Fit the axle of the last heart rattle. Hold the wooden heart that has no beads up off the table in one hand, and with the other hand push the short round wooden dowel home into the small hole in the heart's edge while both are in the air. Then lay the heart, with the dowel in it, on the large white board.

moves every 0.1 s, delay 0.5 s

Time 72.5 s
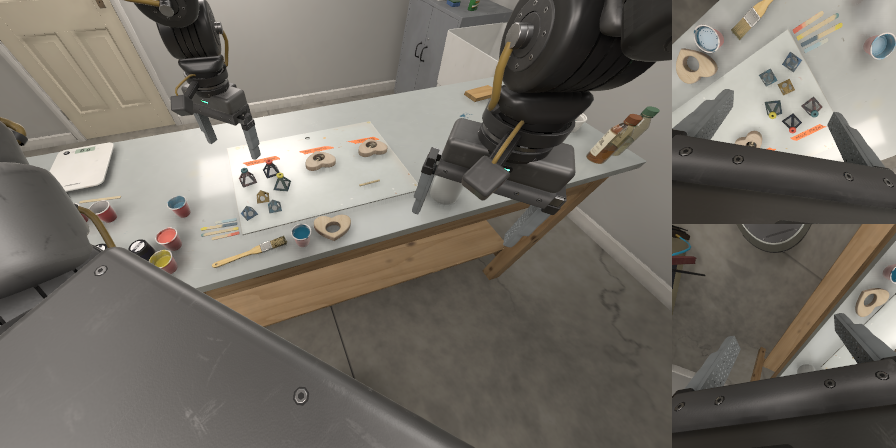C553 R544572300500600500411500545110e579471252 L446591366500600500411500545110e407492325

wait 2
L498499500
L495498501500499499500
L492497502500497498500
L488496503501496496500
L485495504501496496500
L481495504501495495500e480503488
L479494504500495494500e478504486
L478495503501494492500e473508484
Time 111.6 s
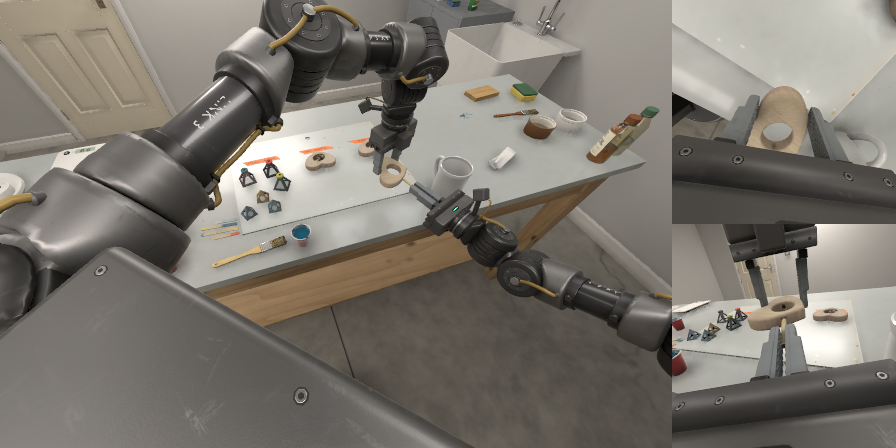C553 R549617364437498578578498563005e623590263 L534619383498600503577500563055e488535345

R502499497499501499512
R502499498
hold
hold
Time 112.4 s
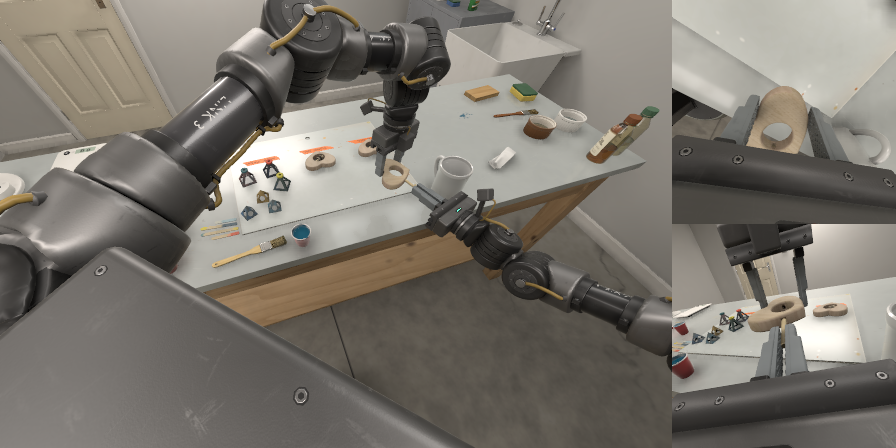C553 R550617363438500579579500562017e625589261 L536619382499600501578500563056e488535344

R511499487499500499500
R507499492
R504500495
hold
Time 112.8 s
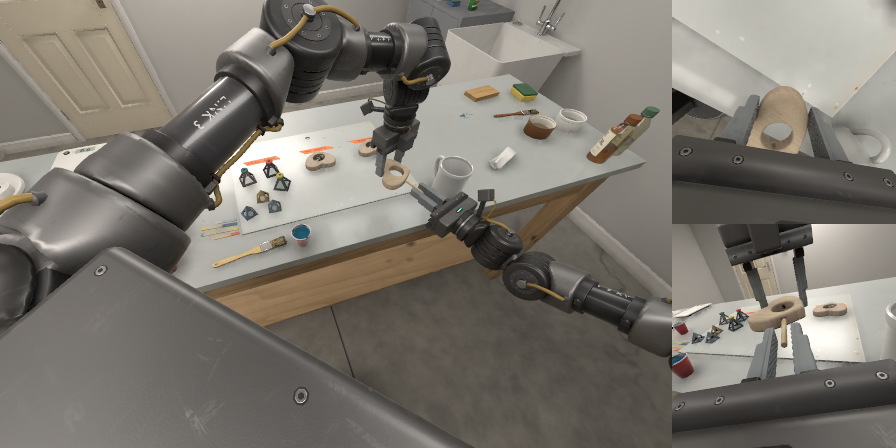C553 R552617361438500579579500562017e627589259 L536619382499600501578500563056e488535344

hold
hold
R500499500500500500483
hold
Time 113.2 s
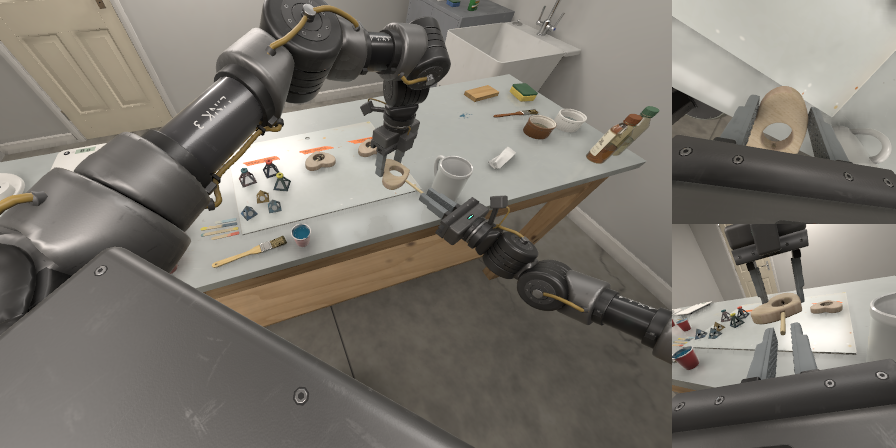C553 R555616357438501579579500562017e631588256 L536619382499600501578500563056e488535345

hold
R500500500
hold
hold
R499500501
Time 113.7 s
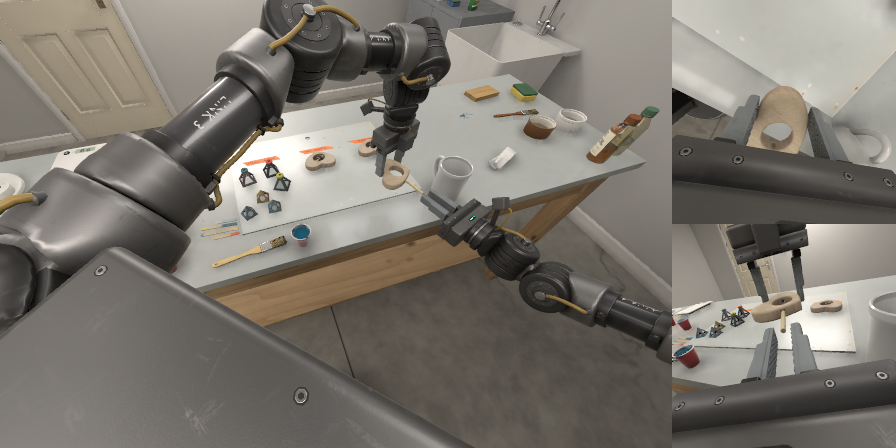C553 R556617357438501579579500562015e631588256 L536619382499600501578500563056e488535344

R497500503
R495500505
R494500506501500501500
R494500506
R493500506501499501500
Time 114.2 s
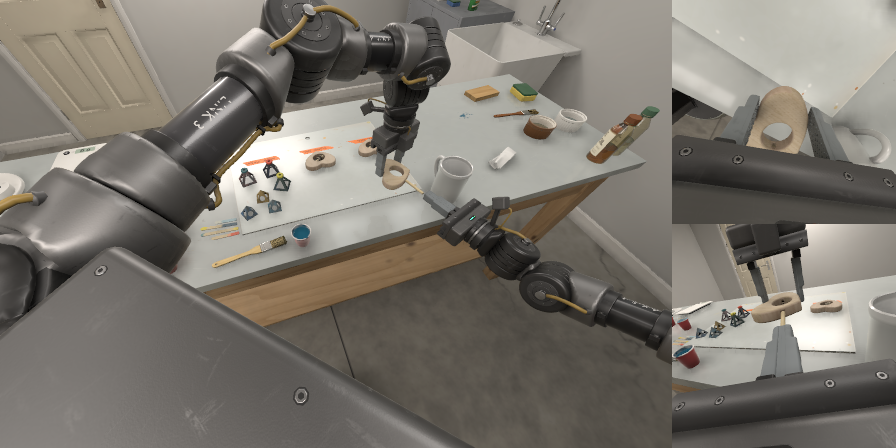C553 R556617357438501579579500562000e631588256 L536619382499600501578500563056e488535344

R492499507501499501500e492501509
R491499508502499501500e490502510
R490499510
R489498511
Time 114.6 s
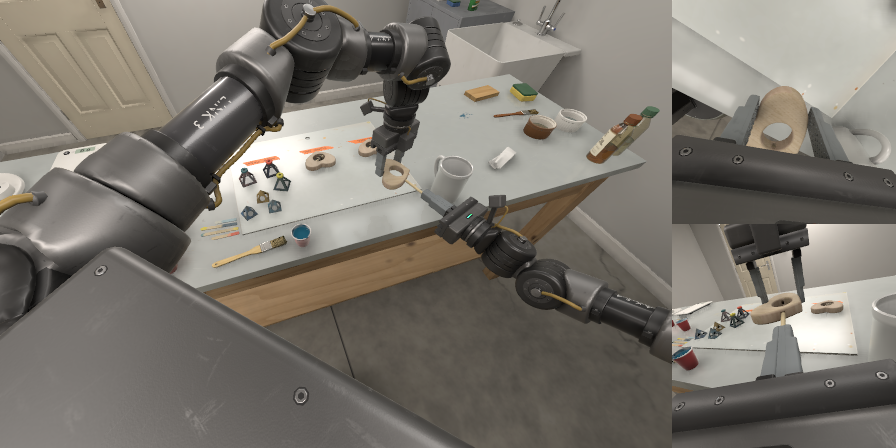C553 R554617359438500579579500562000e629589257 L535619382499600501578500563056e488535344

R489498510500500501500
hold
hold
hold
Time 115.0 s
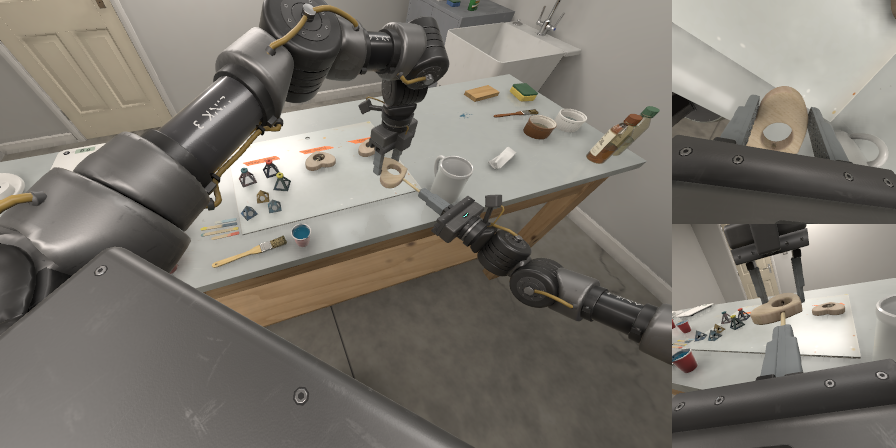C553 R553617360438498578578500562000e627589259 L534619383498600503577500563055e488535345

R491498508
R488498512500499500500
R485498514
R485497514
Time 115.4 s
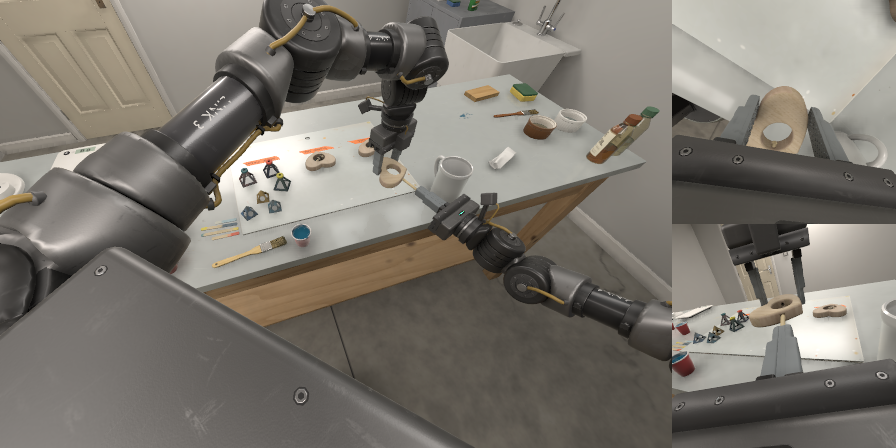C553 R552617362438498578578500562000e626590260 L534619383498600503577500563056e488535344

R485497514
R485498513
R486498512
R486498511
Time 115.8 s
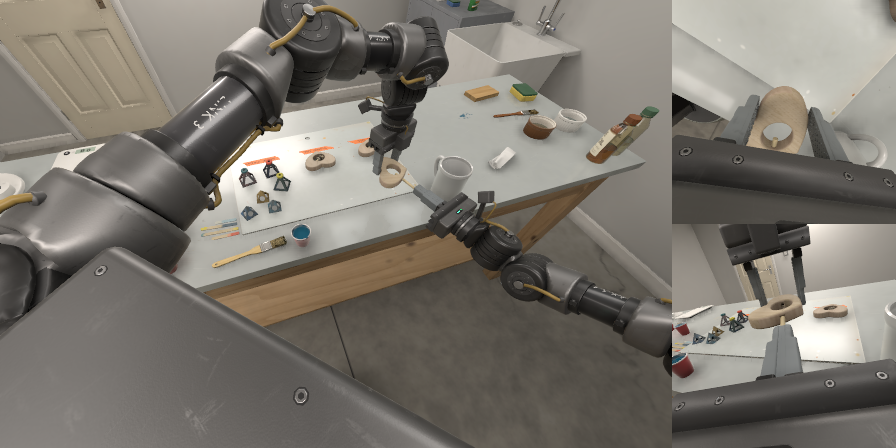C553 R550617364437498578578500563000e624590262 L534619383498600503577500563056e488535345

R486498510
R487498509501499501500
hold
hold
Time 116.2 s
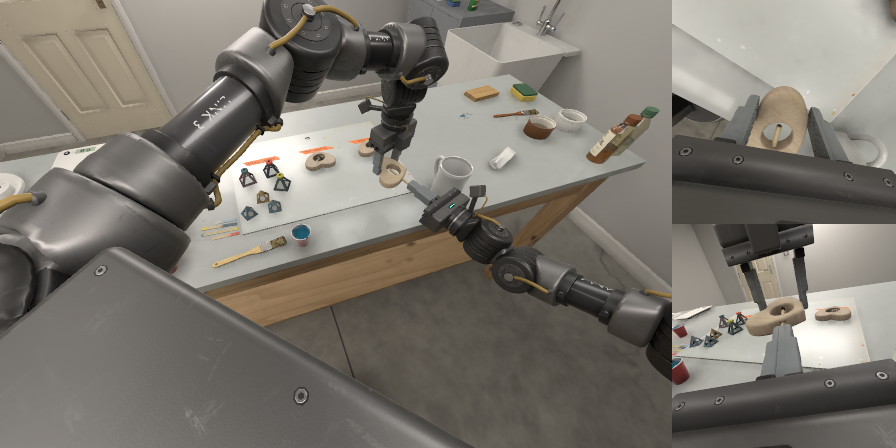C553 R547617367437498578578500563000e621591265 L534619383498600503577500563056e488535345

hold
R493497504500500500500
R496497502500501500500
R498498503
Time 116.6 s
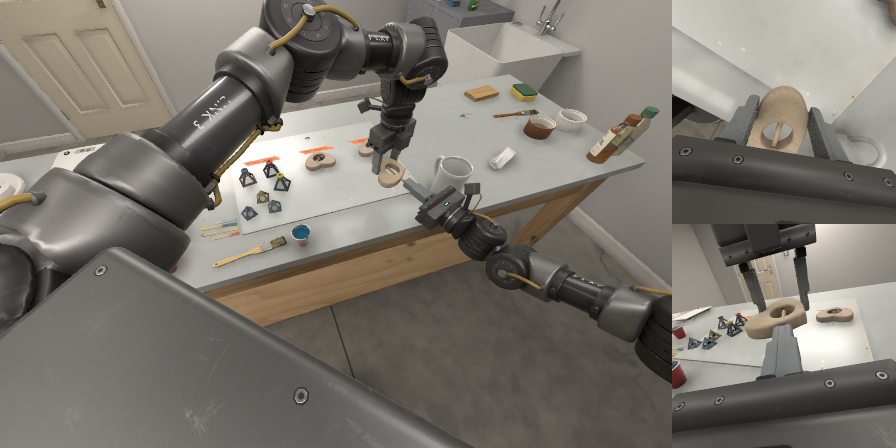C553 R545617369437497578578500563000e619591266 L533619384497600503577500563056e488535344

R499498506501501501500
R498498507
R496498508
R493498508
R491498507501500500500
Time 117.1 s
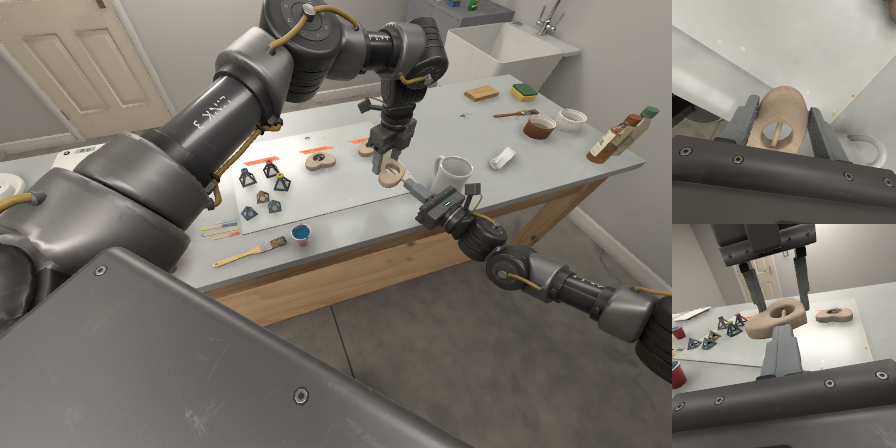C553 R546617368438498579579500562000e620591266 L534619383498600503577500563056e488535344

R490498507501500501500
R489497507
hold
hold
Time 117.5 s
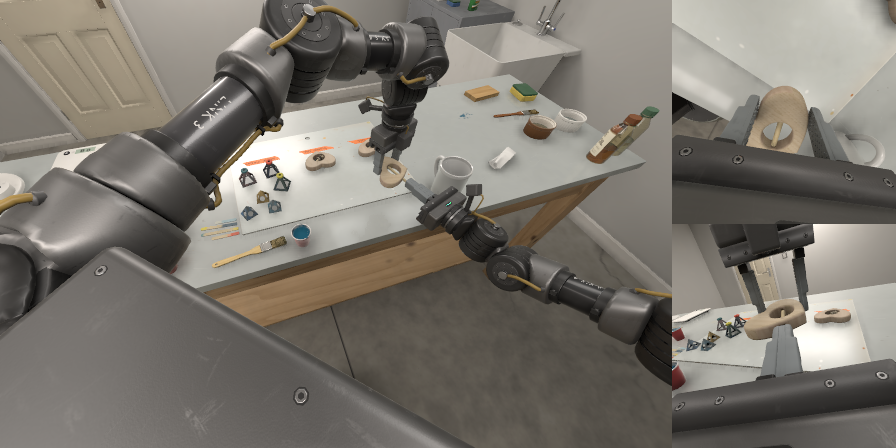C553 R547617369438497579579500562000e619592266 L534619384498600503577499564056e488535344

R491496507 L509501490
hold
hold
R495496504
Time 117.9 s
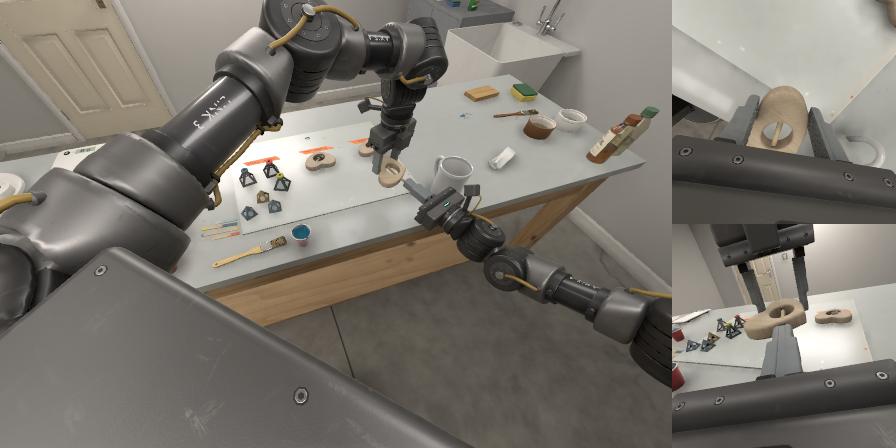C553 R546618369439496579579500561000e618593266 L533619384497600504577500564056e488535345

R497496502502500501500
R497497503505500503500
R495498504507500505500
R494499505506499505500
R494498506502499502500
R494497506496500497500
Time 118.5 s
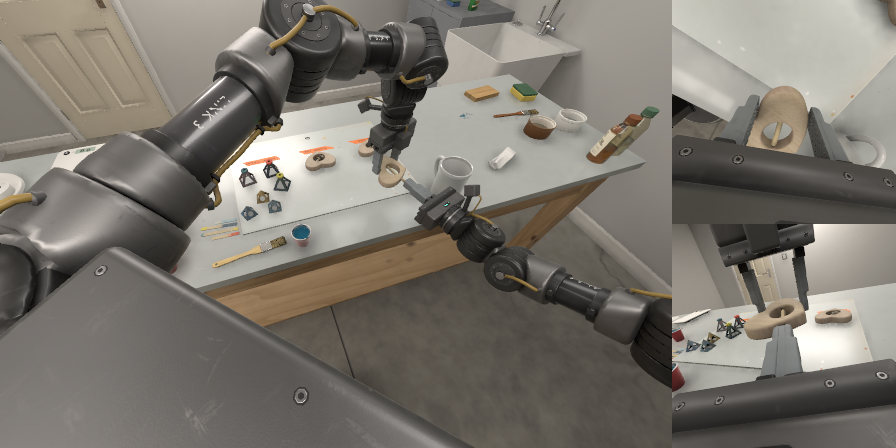C553 R546617368439496579579500561000e619593265 L534619384498600503577500563056e488535344

R494495505491501493500
R494495505490500492500
R494495505492500494500
hold
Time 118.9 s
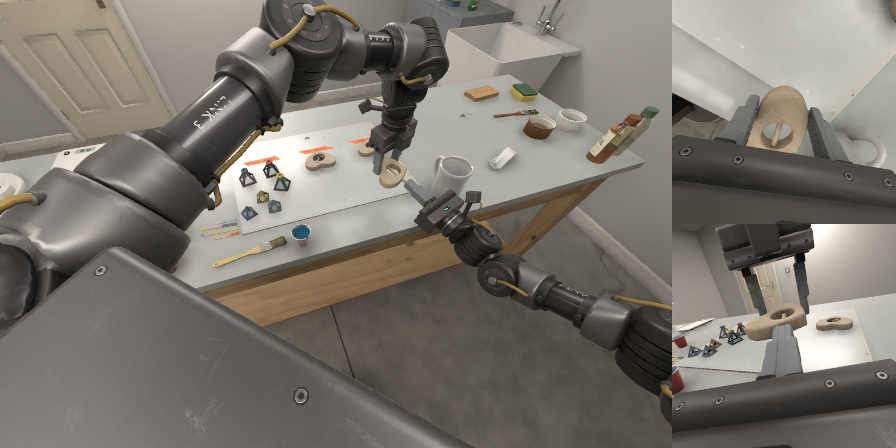C553 R546618368439487578579500562000e616597265 L534619383498600503577500564056e488535344

R494497506500500500500
R494499506506499504500
R493499506510499508500
R493500506511500509500
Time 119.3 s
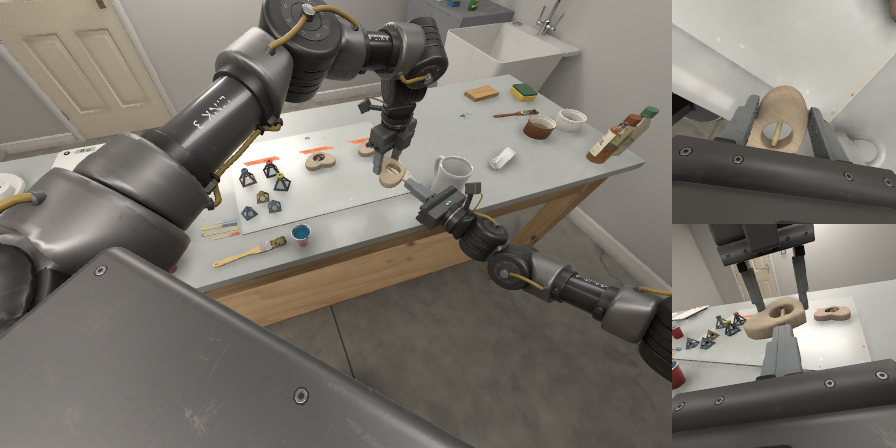C553 R546617369439503579579500561000e621589266 L534619384498600503577500564056e488535345

R493499506508500506500
R492498506502500501500
R490496507496500497500
R491495506495500496500
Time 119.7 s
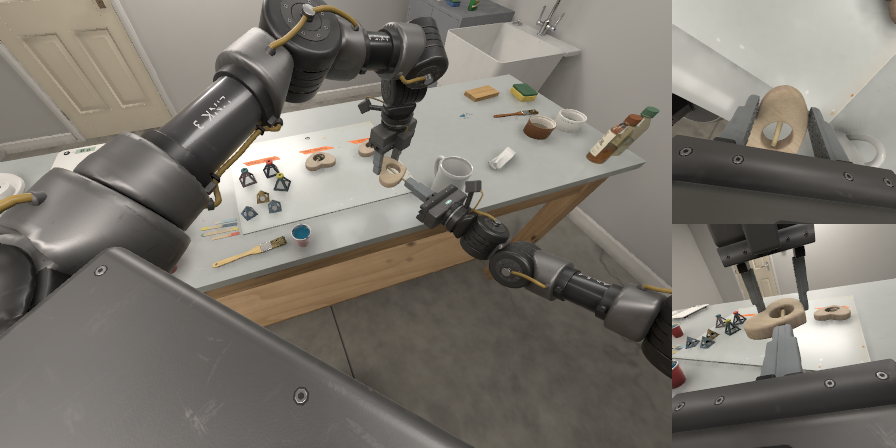C553 R546617369438496578579500562000e619593266 L534619384498600503577500564056e488535345

R492497505
hold
hold
R493497507500500500500
